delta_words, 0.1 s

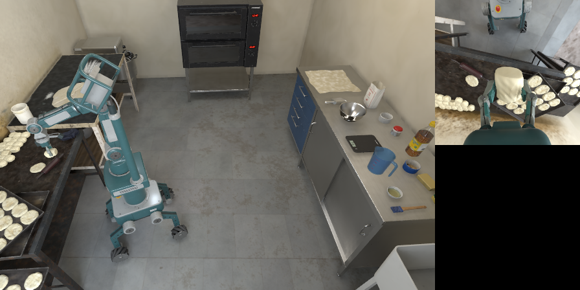R -981 1117 1077, -1 100 0, 38 0 -92, 39. Base. Camera 1457, 0 70 71, 100 0 0

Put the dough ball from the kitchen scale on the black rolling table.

R right 0 tipaway 0 close 1 B532470448
